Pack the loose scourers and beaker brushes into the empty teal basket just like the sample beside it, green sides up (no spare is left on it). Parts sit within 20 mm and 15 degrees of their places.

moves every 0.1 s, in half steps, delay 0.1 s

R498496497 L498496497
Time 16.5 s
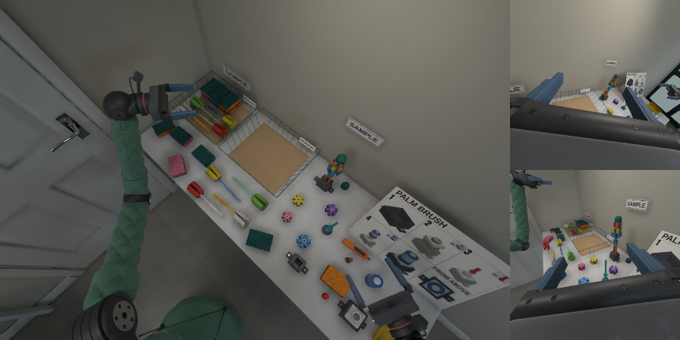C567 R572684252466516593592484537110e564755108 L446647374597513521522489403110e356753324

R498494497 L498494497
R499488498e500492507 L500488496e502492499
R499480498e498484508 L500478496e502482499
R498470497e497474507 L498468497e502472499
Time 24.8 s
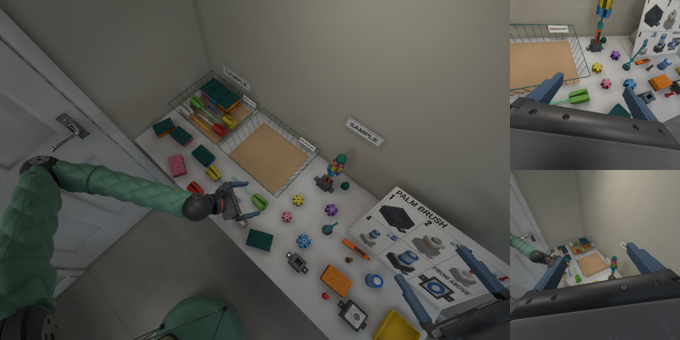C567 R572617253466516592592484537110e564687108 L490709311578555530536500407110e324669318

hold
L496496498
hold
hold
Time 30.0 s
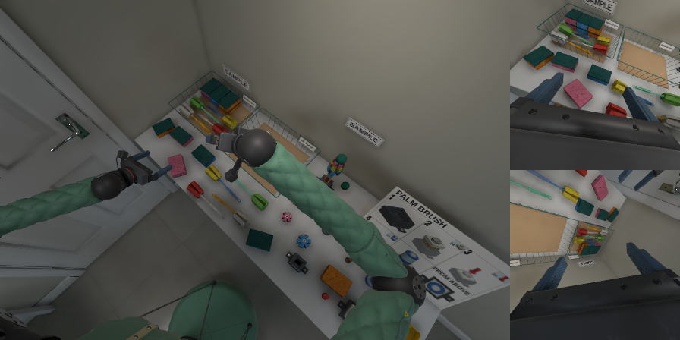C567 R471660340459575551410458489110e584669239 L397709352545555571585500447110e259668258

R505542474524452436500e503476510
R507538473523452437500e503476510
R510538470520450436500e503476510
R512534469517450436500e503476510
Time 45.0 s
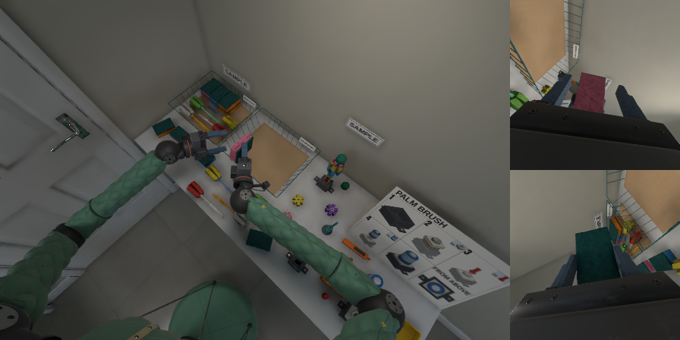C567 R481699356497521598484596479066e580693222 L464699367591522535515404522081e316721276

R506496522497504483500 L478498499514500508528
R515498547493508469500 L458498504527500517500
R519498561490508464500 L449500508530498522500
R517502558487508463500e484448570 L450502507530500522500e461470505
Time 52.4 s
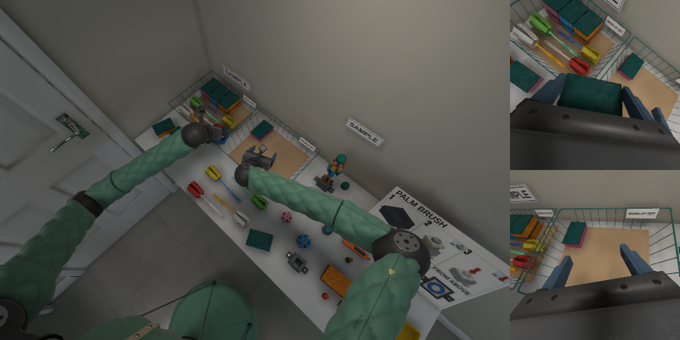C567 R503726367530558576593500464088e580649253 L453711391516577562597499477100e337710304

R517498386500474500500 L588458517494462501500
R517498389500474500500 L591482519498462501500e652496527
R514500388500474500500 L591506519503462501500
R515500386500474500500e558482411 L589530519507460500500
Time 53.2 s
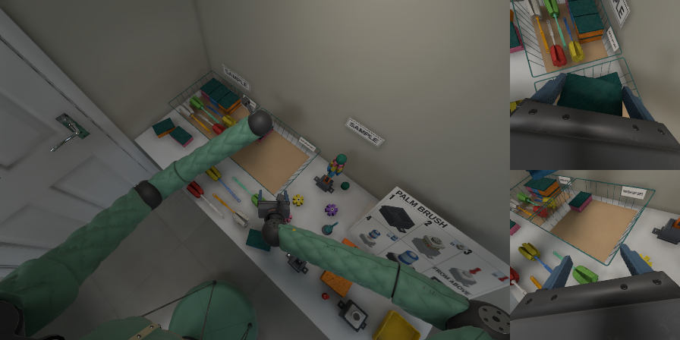C567 R510726320500557582600500500088e607642215 L488713399479576561595500533100e392708312

R506500429500482500500 L548568513517466508500
R501498460 L545568512518468510500
L541570510518468510500
L537574510516468511500
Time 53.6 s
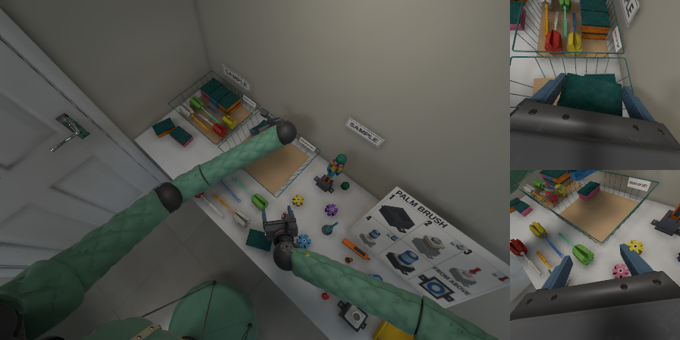C567 R512726305490557582599500512088e613641200 L501729402456565562582500558100e417705308

L531572509516470514500
L524570504512480509500
R498496497 L514568501508490505500
L502558499
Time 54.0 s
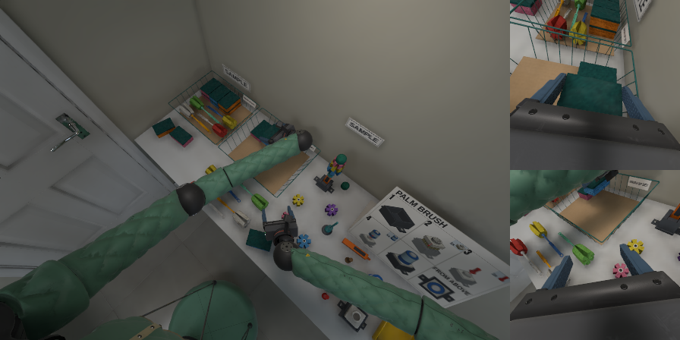C567 R512726305490557581599500512088e613641200 L508742404440556558570500572100e433699305

L496542498500500500514
L495522499499500498506
hold
hold
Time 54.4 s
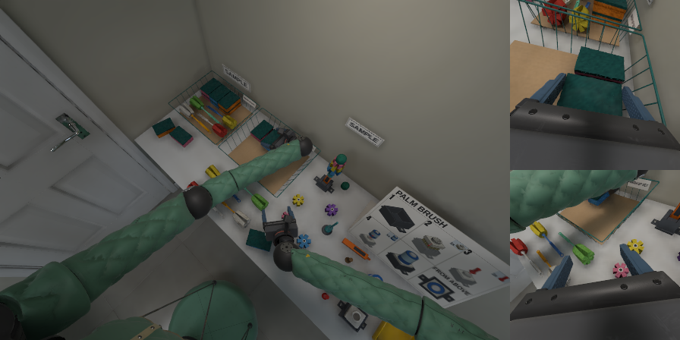C567 R512726305490557581599500512088e613640200 L509752404439554557568500573106e438698302

hold
hold
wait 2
R494500501
hold
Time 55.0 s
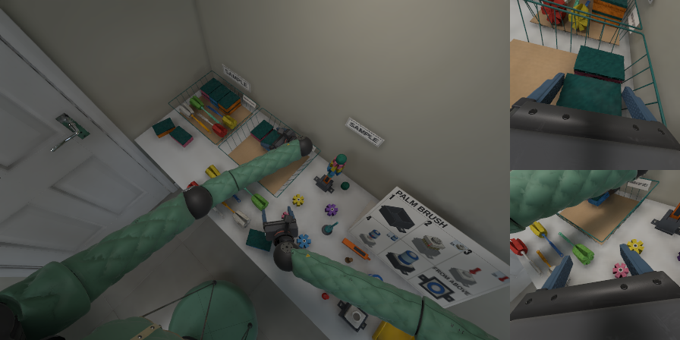C567 R512726305490557581599500512088e613640200 L509752404439555557569500573106e438698302

R496498500
hold
hold
R463498504498490501460 L490464499
R426498512497480499460 L479434501500504500500
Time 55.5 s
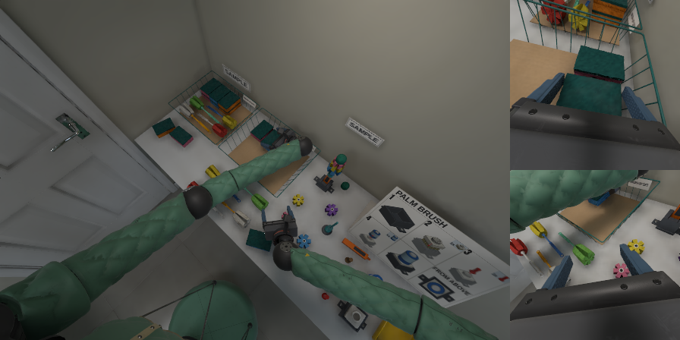C567 R511726305489557581599500513088e613641201 L509752404439555557569500573106e438698302

R399498519496474498460e468490590 L457418510500512500500
R386498520493472497466 L437418512500520500500
R384498521493470497500 L421426516500524500500
R383500520495468499500 L411434515500526500500
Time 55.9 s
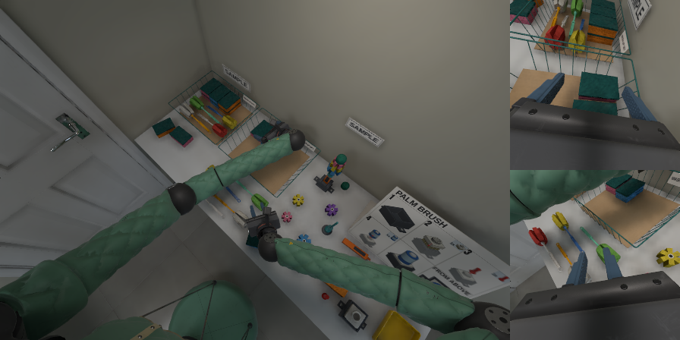C567 R490727309475560576595500532030e607639218 L499735406446555563576500565106e422703307

R387504518495470499500 L403454514500526500500
R387508515493470497500 L400466516500526500500
R389516518495470496500 L395480520500526500500
R391528517495470496500 L392488519500526500500
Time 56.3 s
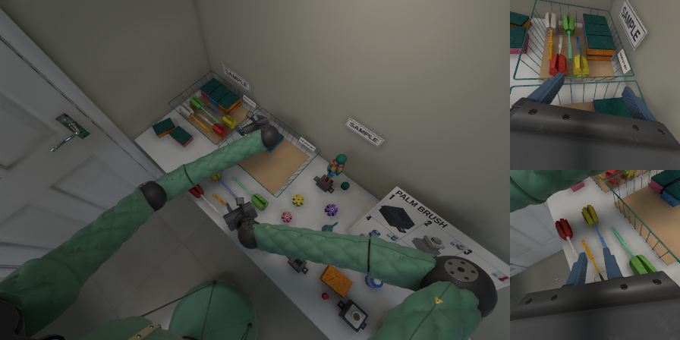C567 R466728314460564566585500552030e595636239 L479727410459555573587500549106e393709311

R401544514495470496500 L394494518500526500500
R416554512495472496500 L395496517498526501500
R437554508496476498500 L397496516497524499500
R453550503496480498500 L394496515499524498500
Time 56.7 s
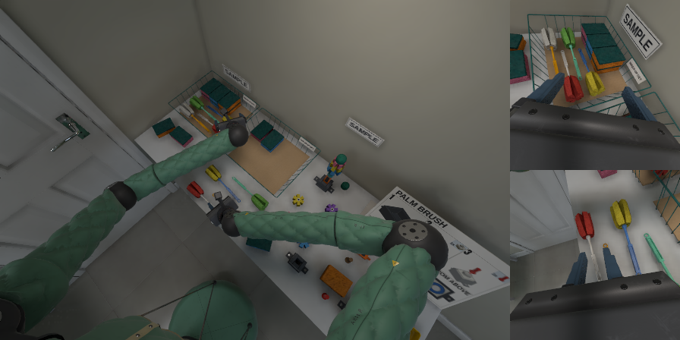C567 R446739317449567554572500569030e579636258 L457726414474556579595500531106e364710311

R477528500 L398496513500526500500
R493508497500496500500 L398496513500526500500
R502498496 L399496515500526500500
L396496514500526500500
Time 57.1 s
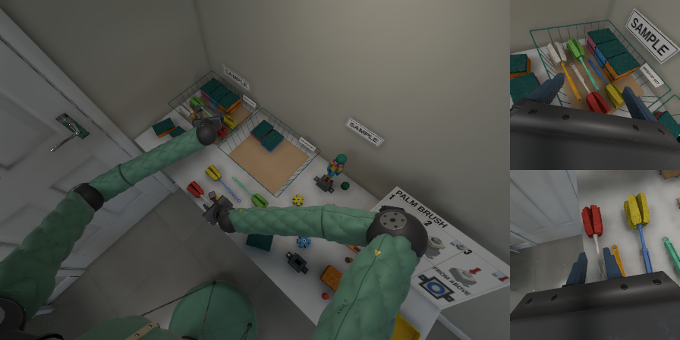C567 R441744318446568549567500574030e572638264 L435726417489556582599500513106e336705308

L399496515498526501500
L407498512497524499500
L416496512500520500500
L438496505500516500500
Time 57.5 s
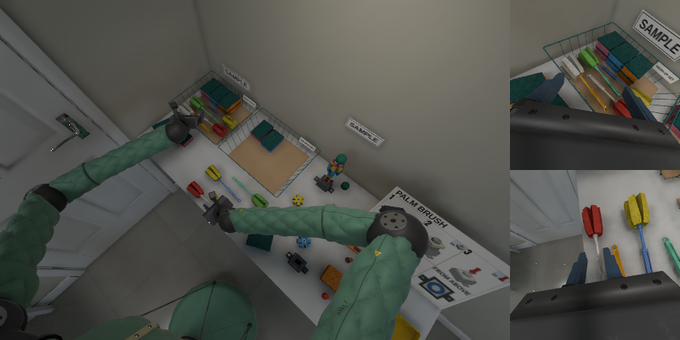C567 R441744318446568549567500574030e573638263 L414726421504557582600500495106e310693303

L464496503500510500500
L488496500
hold
hold
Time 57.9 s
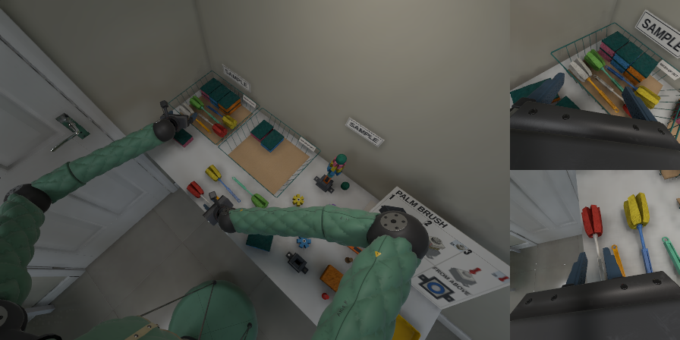C567 R441744318446568549567500574030e573638263 L407726422509557582599500489106e301687301

hold
hold
R501496495
hold
hold
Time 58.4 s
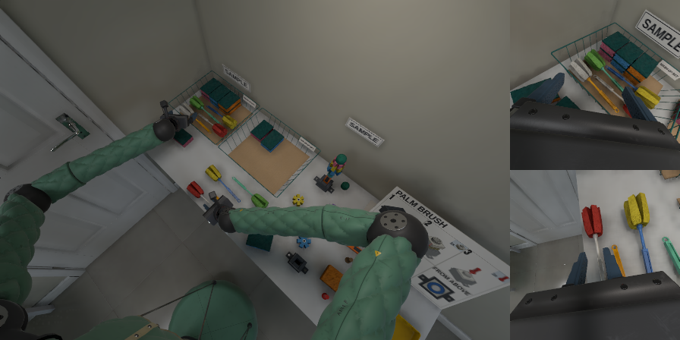C567 R441744318446568549567500574030e573638263 L407726422509557582599500489106e301687301

hold
R490520511
R479542522
R472550527
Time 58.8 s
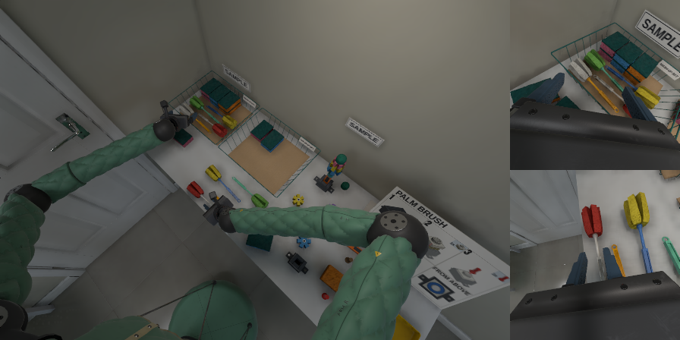C567 R441746318446568549567500574030e572639264 L407726422509557582599500489106e301687301

R474546527
R479538520
R486526511
R492512502
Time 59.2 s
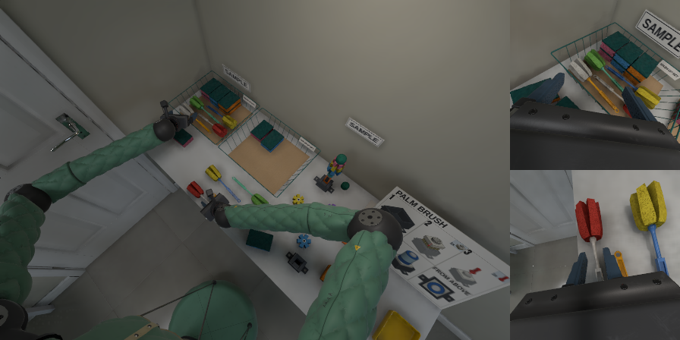C567 R435756324446568549567500574030e565647267 L407726422509557582599500489106e301687301

hold
hold
R501498497500500500470
hold
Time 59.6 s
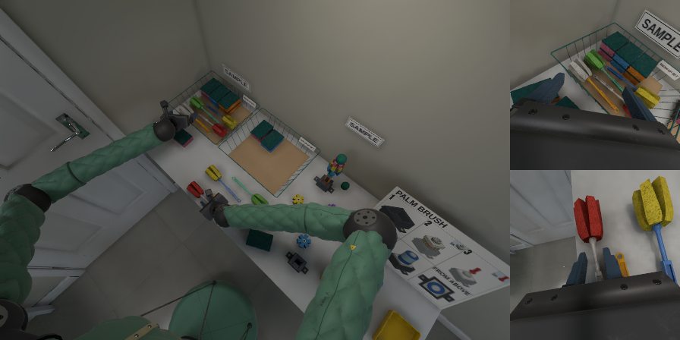C567 R434758325446568549567500574030e564649268 L407726422509557582599500489106e301687301

hold
hold
hold
hold
R501492497
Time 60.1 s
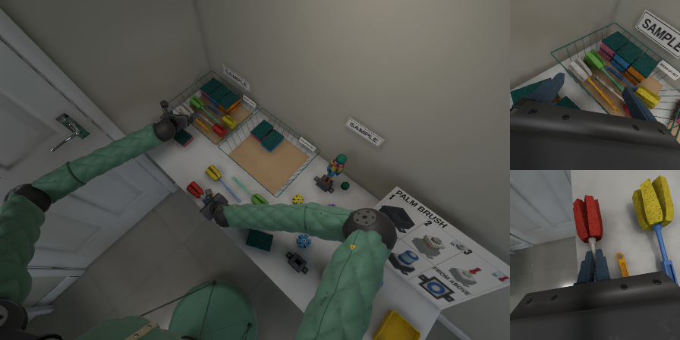C567 R434758325446568549567500574006e563649268 L407726422509557582599500489106e301687301

R501474497
R502452499
R502434499
R500432496
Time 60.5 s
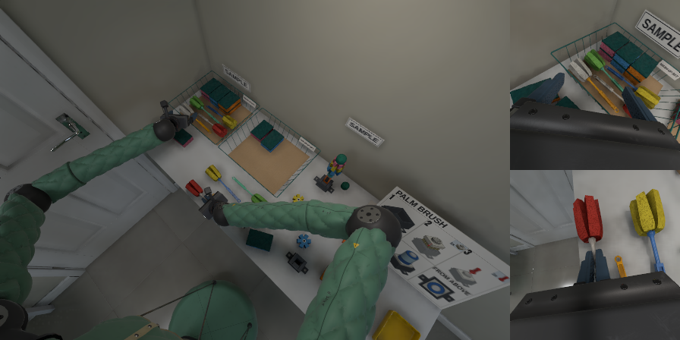C567 R434752325446568549567500574006e564645269 L407726422509557582599500489106e301687301

R499456498
R499480498
hold
hold
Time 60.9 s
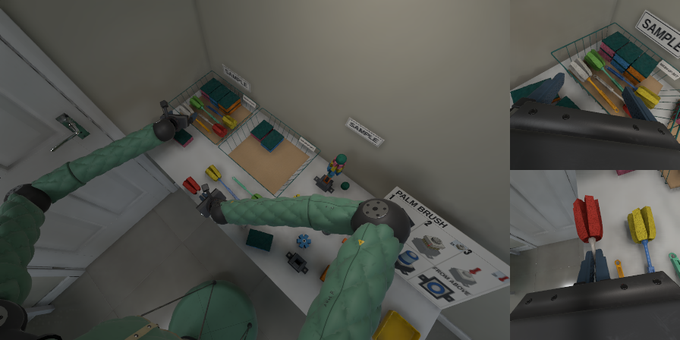C567 R434744325446568549567500574006e564636270 L407726422509557582599500489106e301687301

hold
hold
R513486506500516500500
R523476514500532500500
R528472516500538500500
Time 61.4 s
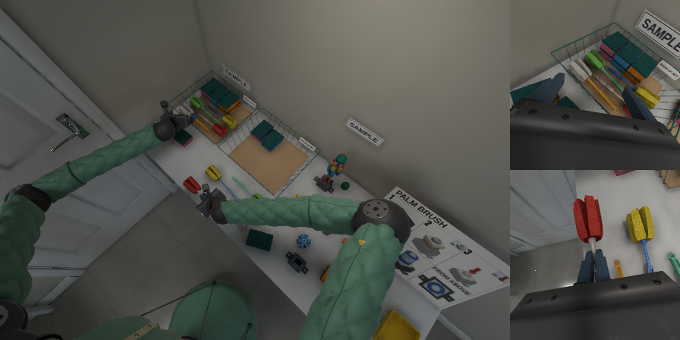C567 R435744326448568551570500571006e565637270 L407726422509557582599500489106e301687301

R528472516502540499500e509530488
R528472516502540499500
R530472515500540500500
R531474516501540502500
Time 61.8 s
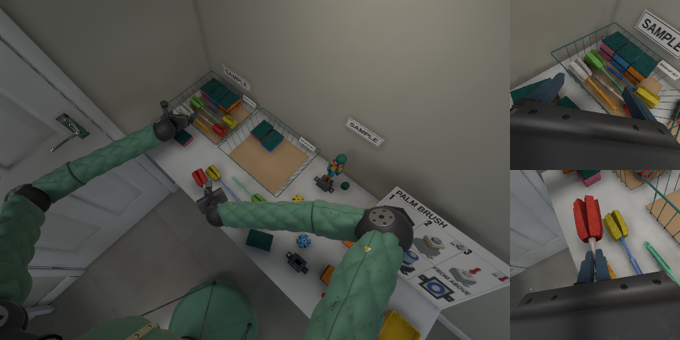C567 R441738330465568564587500549006e568642266 L407726422509557582599500489106e301688301

R531478516502540499500
R534480517502540499500
R534480517500538500500
R535484516500538500500
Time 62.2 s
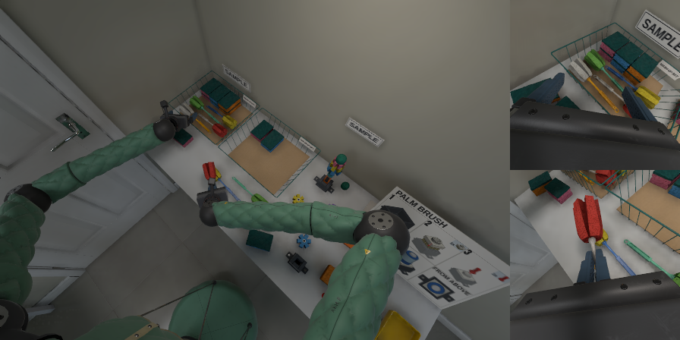C567 R447734334484568571598500521006e568646266 L407726422509557582599500489106e301688301

R536484518502538499500
R536486518502540499500
R536488518500540500500
R537490515500538500500
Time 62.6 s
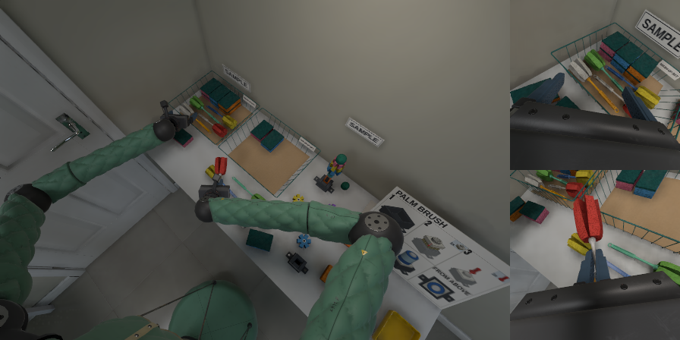C567 R455731338505568573600500493006e566649266 L407726422509557582599500489106e301688301

R537490515502540499500
R537492515502540499500
R537494515500538500500
R537496515500538500500
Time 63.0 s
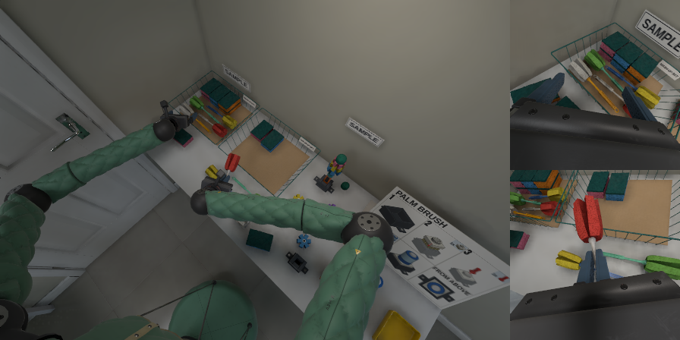C567 R463730342526568569594500465006e563654267 L407726422509557582599500489106e301688301

R536496513500538500500e474516511
R538496512499540498500e474518511
R536496513500540500500e475522508
R536498513502540499500
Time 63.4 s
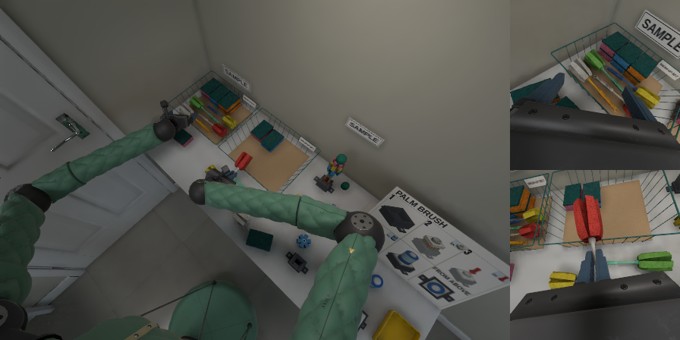C567 R471729345544568558580500440006e559657268 L407726422509557582599500489106e301687301

R536494513502538499500
R537498510500538500500
R534498510500538500500
R535496511500540500500
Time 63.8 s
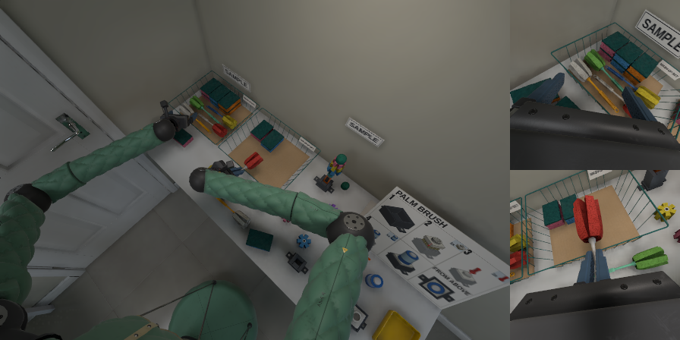C567 R478730348558568544560500420006e556662269 L407726422509557582599500489106e301687301

R534496510500540500500
R534498510500538500500e471512513
R532498511501538497500e471482525
R532496511502538499500e470460535
